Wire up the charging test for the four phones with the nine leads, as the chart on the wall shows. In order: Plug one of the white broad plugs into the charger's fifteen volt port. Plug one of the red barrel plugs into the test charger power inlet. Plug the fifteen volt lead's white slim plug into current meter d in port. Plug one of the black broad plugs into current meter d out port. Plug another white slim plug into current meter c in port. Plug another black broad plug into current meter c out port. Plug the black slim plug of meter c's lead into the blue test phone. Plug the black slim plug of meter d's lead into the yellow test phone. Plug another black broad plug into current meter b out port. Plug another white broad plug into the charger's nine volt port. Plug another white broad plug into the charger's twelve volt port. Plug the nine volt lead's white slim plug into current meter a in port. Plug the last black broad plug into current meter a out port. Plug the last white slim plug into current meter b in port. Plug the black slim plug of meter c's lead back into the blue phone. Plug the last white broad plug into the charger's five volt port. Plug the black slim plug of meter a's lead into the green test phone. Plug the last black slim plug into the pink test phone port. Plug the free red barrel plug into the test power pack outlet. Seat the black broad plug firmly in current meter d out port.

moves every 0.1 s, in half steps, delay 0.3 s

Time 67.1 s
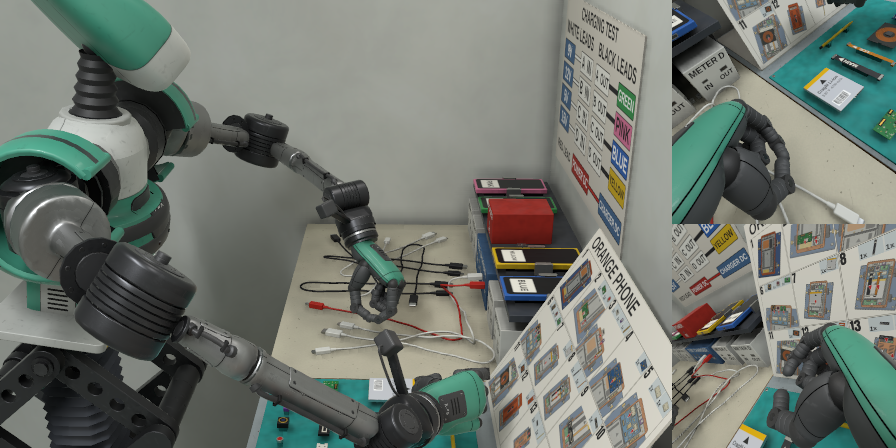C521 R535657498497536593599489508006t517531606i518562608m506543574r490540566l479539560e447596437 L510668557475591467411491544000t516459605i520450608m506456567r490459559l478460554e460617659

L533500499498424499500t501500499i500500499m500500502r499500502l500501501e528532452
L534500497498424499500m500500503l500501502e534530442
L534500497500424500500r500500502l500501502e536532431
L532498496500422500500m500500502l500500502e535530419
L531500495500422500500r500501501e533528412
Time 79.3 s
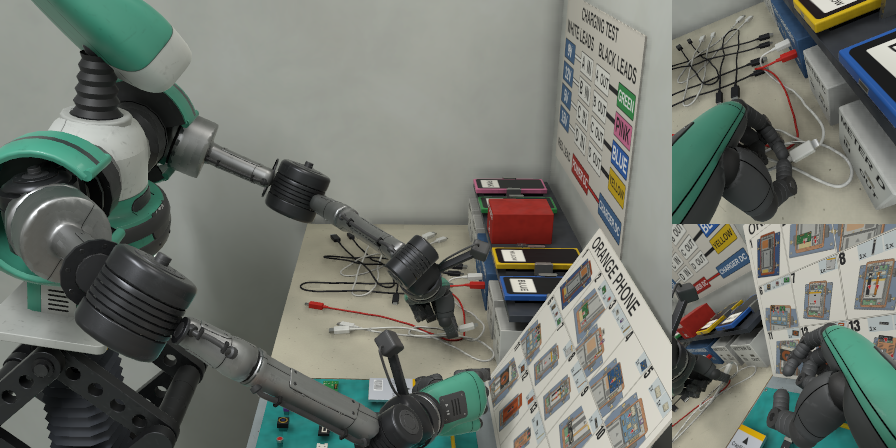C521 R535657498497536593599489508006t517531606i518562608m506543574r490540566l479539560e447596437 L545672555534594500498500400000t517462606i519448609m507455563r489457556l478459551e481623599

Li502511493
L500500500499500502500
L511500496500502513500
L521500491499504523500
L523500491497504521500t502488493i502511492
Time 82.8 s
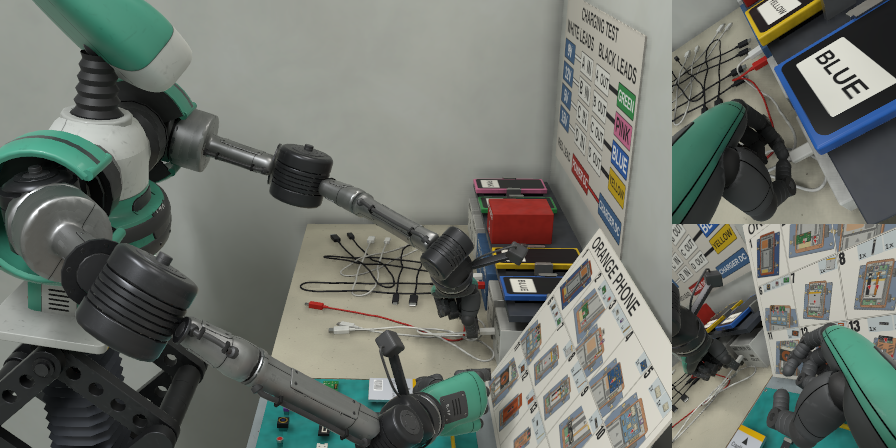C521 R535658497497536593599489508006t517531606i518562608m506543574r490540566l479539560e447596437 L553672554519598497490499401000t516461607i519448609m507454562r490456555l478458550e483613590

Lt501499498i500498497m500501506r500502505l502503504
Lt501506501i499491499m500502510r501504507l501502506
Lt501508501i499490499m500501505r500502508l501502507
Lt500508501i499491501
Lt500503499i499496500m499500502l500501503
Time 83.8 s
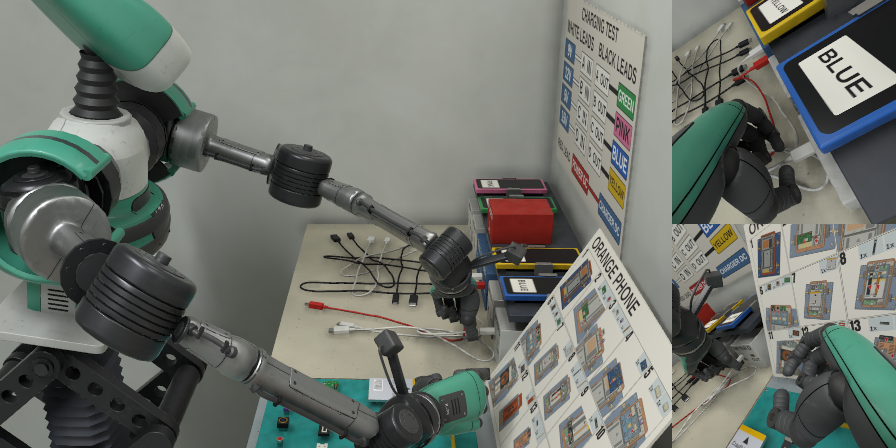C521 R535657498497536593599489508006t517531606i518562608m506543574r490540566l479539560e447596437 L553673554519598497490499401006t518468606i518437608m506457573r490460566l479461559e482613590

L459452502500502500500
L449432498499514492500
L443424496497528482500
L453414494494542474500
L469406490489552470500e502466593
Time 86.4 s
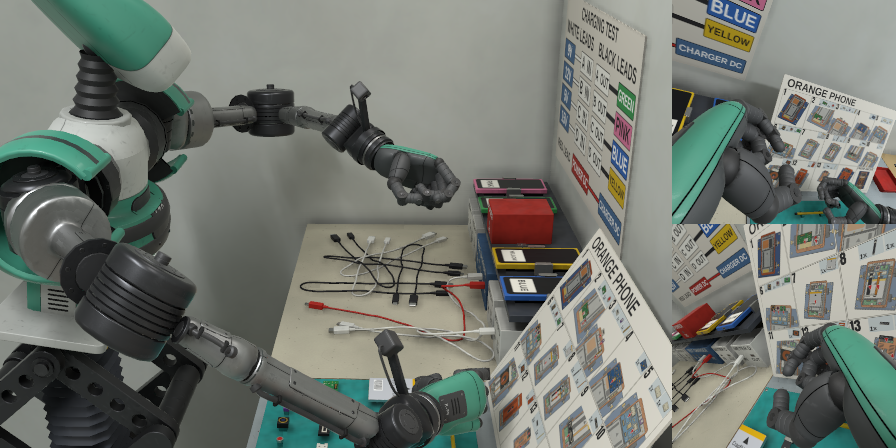C521 R535657498497536593599489508006t517531606i518562608m506543574r490540566l479539560e447596437 L532611543508548412400503492006t518468606i518437608m506457574r490460566l479461559e466602658

L496478489522520443500e500490500
L490478487527524434500e499488502
L485480484532530425500e499486502
L479486482539532418500e500486503
L473492482543536410500e500484500
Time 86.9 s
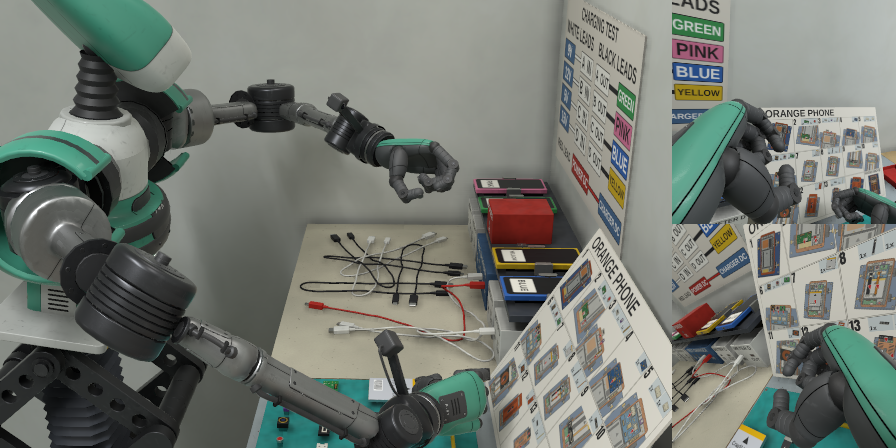C521 R535657498497536593599489508006t517531606i518562608m506543574r490540566l479539560e447596437 L532606540517557419411544512006t518468606i518437608m506457574r490460566l479461559e466599658

L466504484548540404500e497482503
L461514487553544398500
L457532492556546395500
L457544500560550393500
L460560510563556393500e495482506
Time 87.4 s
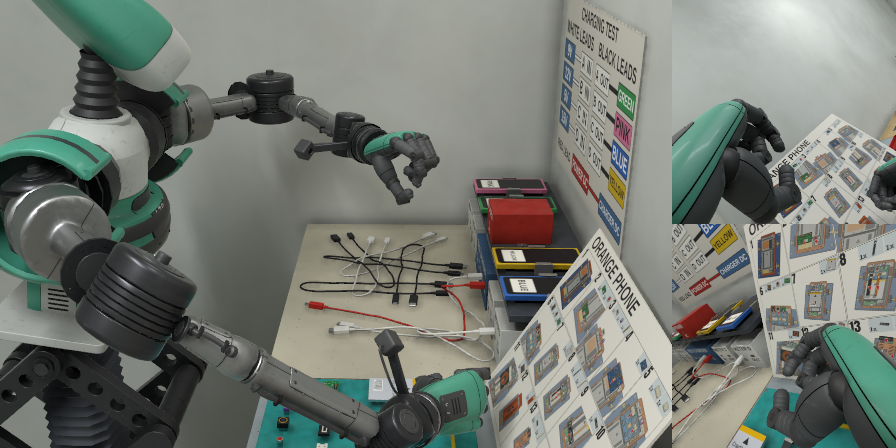C521 R535657498497536593599489508006t517531606i518562608m506543574r490540566l479539560e447596437 L526605536543561434478578559006t518468606i518437608m506457574r490460566l479461559e466595659

L465574523567560394500e497480500
L473588538570562397500
L481590553572566401500
L493596570576570408500
L505592586578570414500
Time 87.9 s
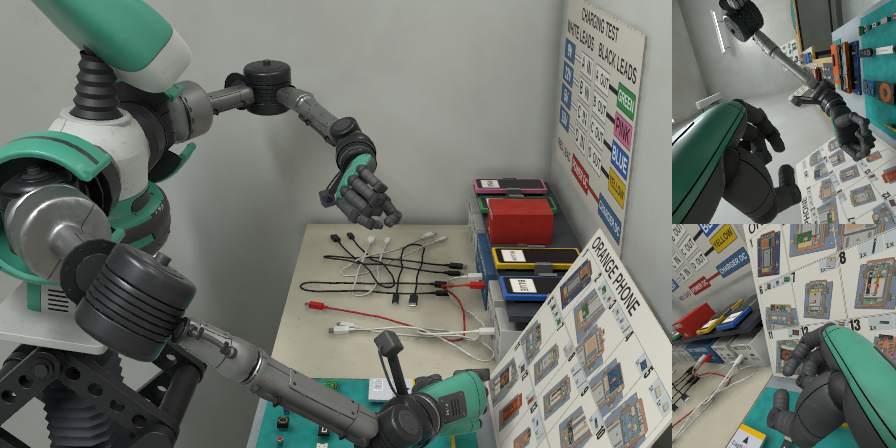C521 R535657498497536593599490508006t517531606i518562608m506543574r490540566l479539560e447596437 L516619539565541436568509573006t518468606i518437608m506457574r490460566l479461559e465590660

L516584601581570424500
L526574611581568435500
L532560619584564445500
L535544625582558454500
L538528625579552463500
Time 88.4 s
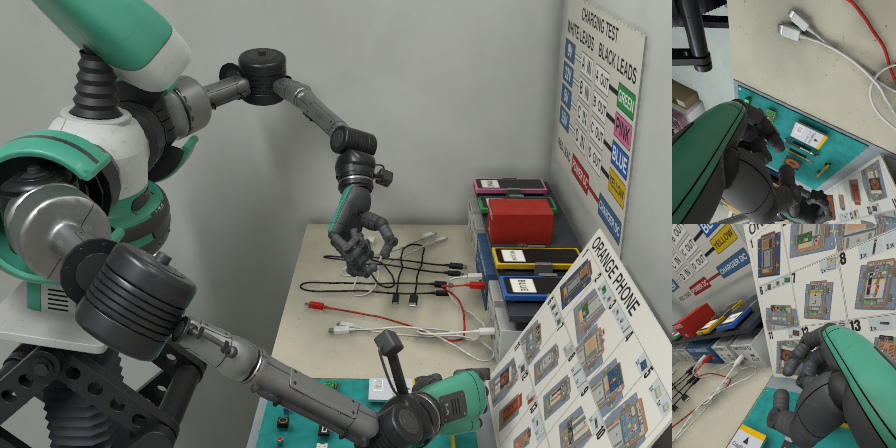C521 R535657498497536593599489508006t517531606i518562608m506543574r490540566l479539560e447596437 L516643560549542424561421496006t518468606i518437608m506457574r490460566l479461559e462585662

L539514620577546471500
L537502613575540477500
L532492604568532482500
L529484593560526485500
L523480580552520492500
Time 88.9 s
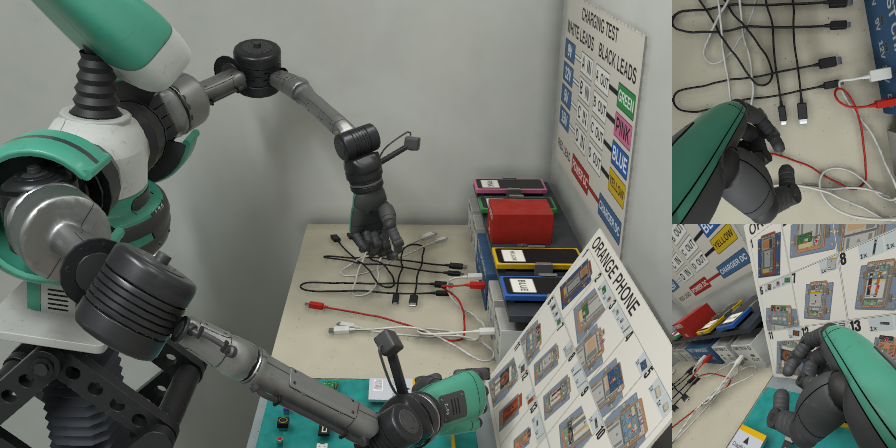C521 R535657498497536593599489508006t517531606i518562608m506543574r490540566l479539560e447596437 L525654593535575445510438422006t518468606i518437608m506457574r490460566l479461559e460581663

L518478565544514495500
L514480549534510495500
L508486533525506495500
L504492520515502497500
L502496510
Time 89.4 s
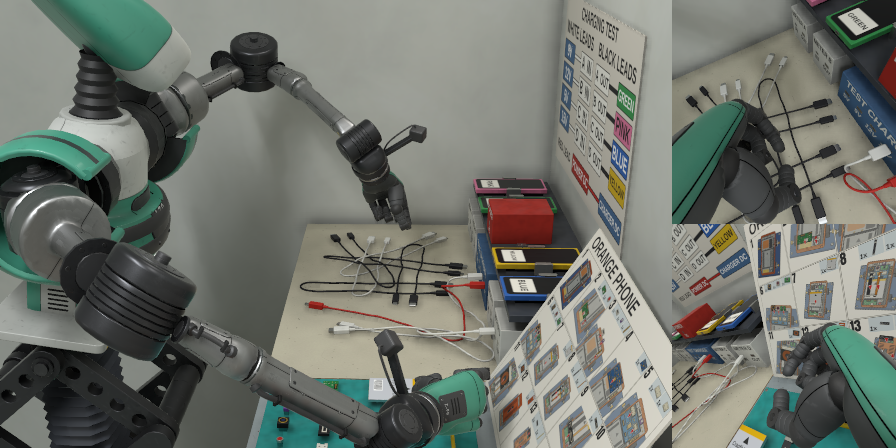C521 R535657498497536593599489508006t517531606i518562608m506543574r490540566l479539560e447596437 L531650617535591478486482403006t518468606i518437608m506457574r490460566l479461559e458577663

L500498503
L500500500500500500500
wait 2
L508520497e511514496
L520546496e522530493
L528570495e529544485
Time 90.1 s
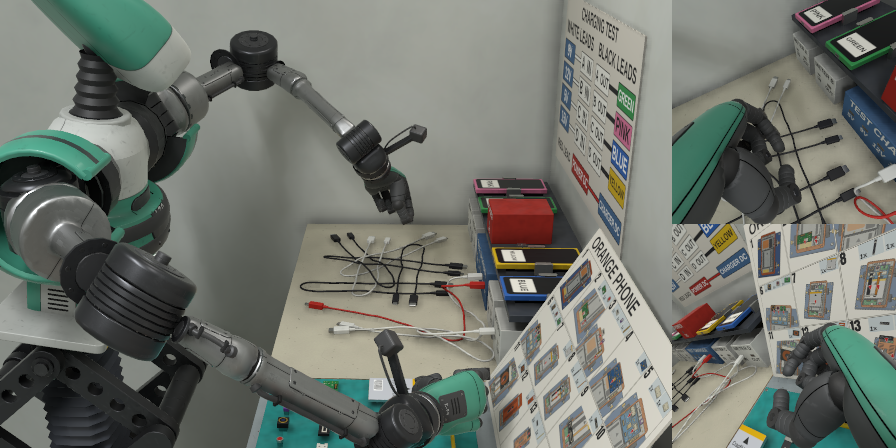C521 R535657498497536593599489508006t517531606i518562608m506543574r490540566l479539560e447596437 L533649621536592486483491402006t518468606i518437608m506457574r490460566l479461559e458577663

L529588496
L522578495
L511560499
L503532500
L500512500
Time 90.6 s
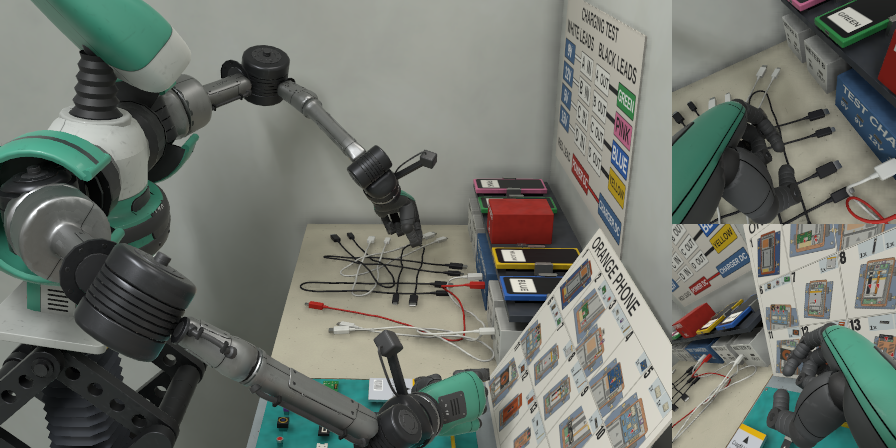C521 R535658498497536593599490508006t517531606i518562608m506543574r490540566l479539560e447596437 L538662620535593486483491402006t518468606i518437608m506457574r490460566l479461559e464585660

hold
hold
L511520493500496500500
L522538490500490500500
L518542492
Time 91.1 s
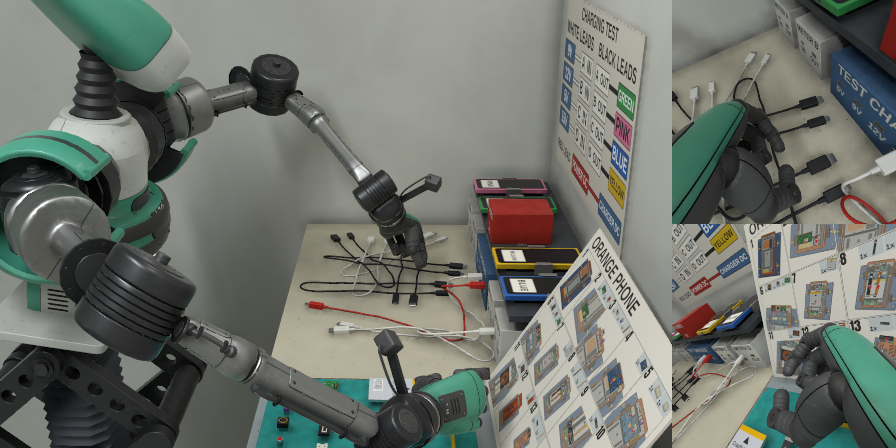C521 R535657498497536593599489508006t517531606i518562608m506543574r490540566l479539560e447596437 L539671620536592486484491402006t518468606i518437608m506457574r490460566l479461559e467588657

L507534498
L499526502
L497518500
L498514499
L500510500
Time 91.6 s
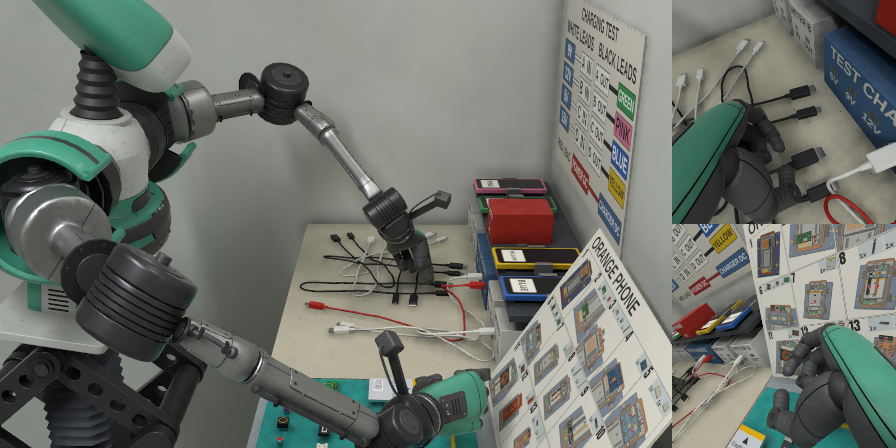C521 R535658498497536593599490508006t517531606i518562608m506543574r490540566l479539560e447596437 L543679618536593487488491401006t518468606i518437608m506457574r490460566l479461559e472592652

L500508500
hold
hold
Li500499502
Lt500496500i500503501
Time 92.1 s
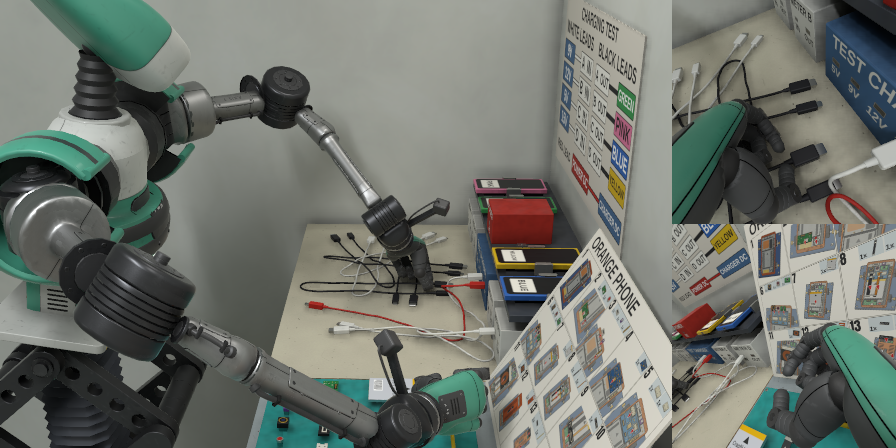C521 R535657498497536593599489508006t517531606i518562608m506543574r490540566l479539560e447596437 L543682618536592488488492401006t518468606i518438607m506457574r490460566l479461559e472593651

hold
Lt500496500i500504501
Li500503501
Lt500498500i500503501
Li500503501
Lt500498500i500503501
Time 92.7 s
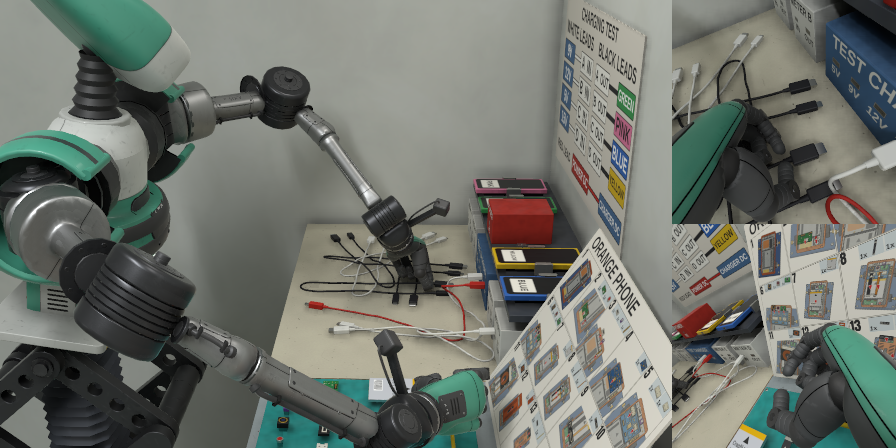C521 R535657498497536593599489508006t517531606i518562608m506543574r490540566l479539560e447596437 L543682618536592488488492401001t518465606i518441606m506457574r490460566l479461559e472593651

Lt500498500i500503501
Lt500497500i500503501
Lt500501500i500499501
Lt501493496i501506497m500500499r500500498l500499499
Lt502485491i503513492m500500497r500500497l501500497
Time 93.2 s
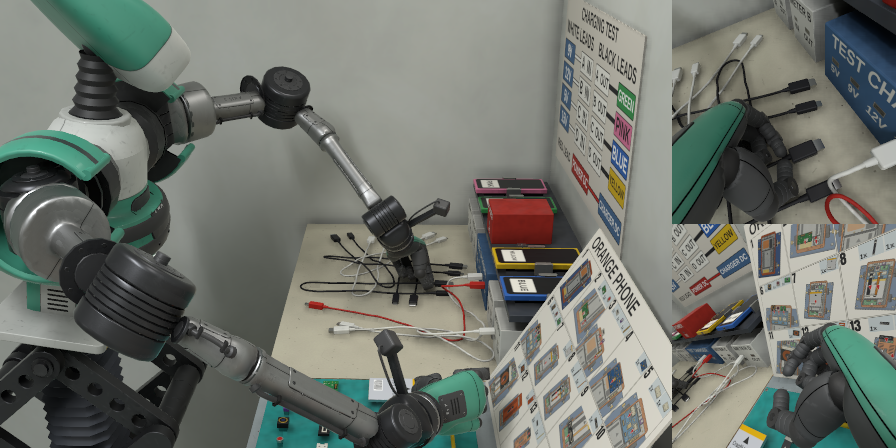C521 R535657498497536593599489508006t517531606i518562608m506543574r490540566l479539560e447596437 L543682618536592488488492401000t518462606i519445607m506457574r490460566l479461559e472593651

Lt503480487i504517489l501499497
Lm500500497r500500497
Li504517489m500500497r500500497l501499498
Lm500500497l500500498
Lm500500497r500500497l500500498
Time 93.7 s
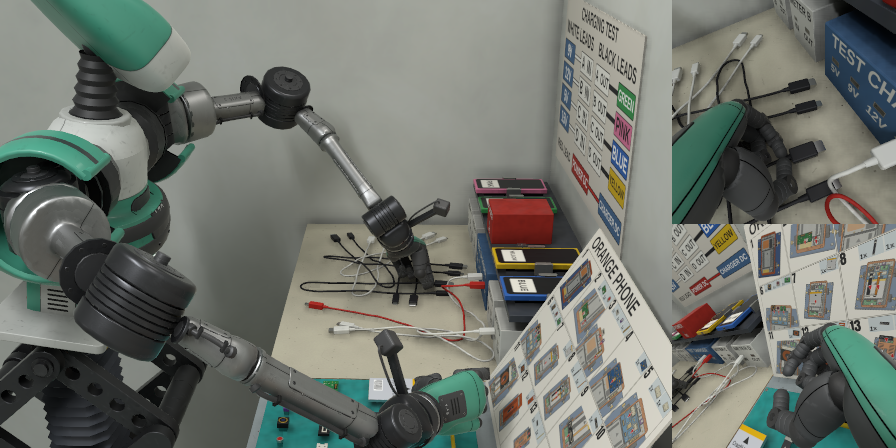C521 R535657498497536593599489508006t517531606i518562608m506543574r490540566l479539560e447596437 L543682618536592488488492401000t518461606i519446607m506457571r490460563l479461557e472593651

Lt503481487i504518488m500500497l500500498
hold
Lm500500497r500499497l500499498
hold
hold
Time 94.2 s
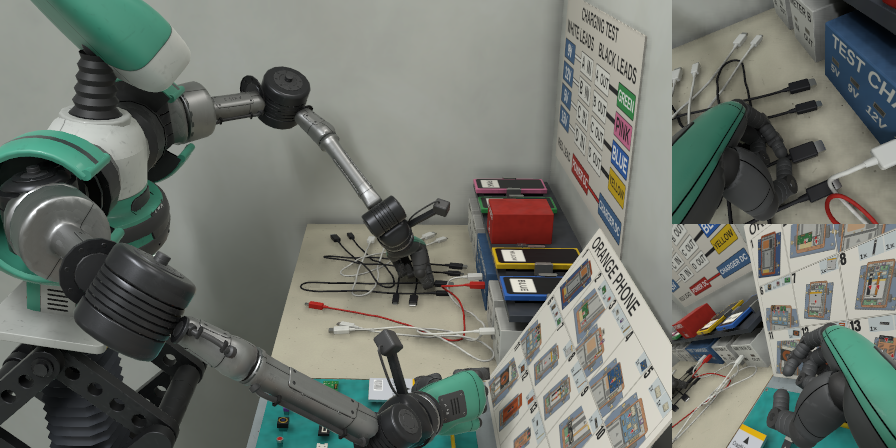C521 R535657498497536593599489508006t517531606i518562608m506543574r490540566l479539560e447596437 L543682618536592488488492401000t518461606i519446607m506457567r490460559l479460554e472593651

L496500499m500499498r500499499l500499499
L493492499
L493484502
L494480500t502483489i503515490m500499499r500499499
L494486500t501487492i502511493l500499499
